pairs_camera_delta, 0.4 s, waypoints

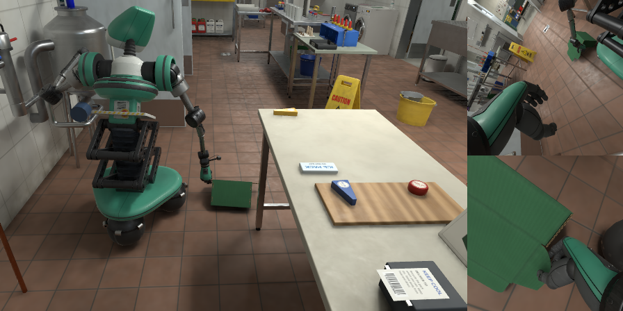R -159 173 2325, 15 45 88, -2 89 -45, 6, tips 15 32 124, 15 61 125, 6 44 74, -10 40 66, -21 39 59. L -822 -479 2147, -7 73 68, -99 3 -13, 52, tips 15 -13 124, 21 -80 125, 4 -80 125, -12 -81 121, -27 -82 110. Base. Camera 1402, 3 -87 -49

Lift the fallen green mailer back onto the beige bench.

R: position x=+1 y=+0 z=+3 rotation rx=-0.1 ry=+0.0 rz=-0.1 grip=-5 thumb thumb_x=+0 thumb_y=+5 thumb_z=+1 index index_x=+1 index_y=-4 index_z=+1 middle middle_x=+0 middle_y=+0 middle_z=+0 ring ring_x=+0 ring_y=+0 ring_z=+1 little little_x=+0 little_y=+0 little_z=+1 | L: position x=+0 y=+0 z=+0 grip=-1 thumb thumb_x=+0 thumb_y=+0 thumb_z=+0 ring ring_x=+0 ring_y=-1 ring_z=+0 little little_x=+0 little_y=+1 little_z=+0 | base forward=+0 left=+0 turn_left=+0.0
